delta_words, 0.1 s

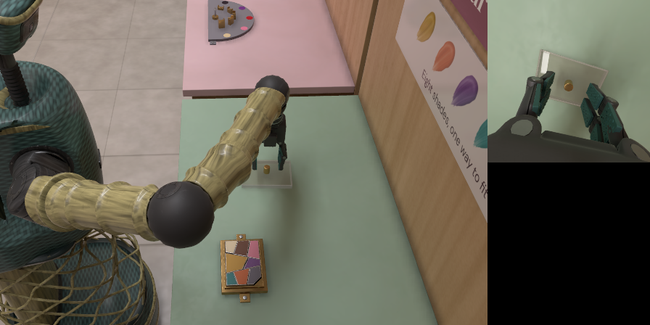R 79 988 1001, 0 100 -1, 100 0 0, 60. Base. Camera 1052, 1 71 71, 100 -1 0

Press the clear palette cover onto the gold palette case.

R left 1 down 11 B500500500
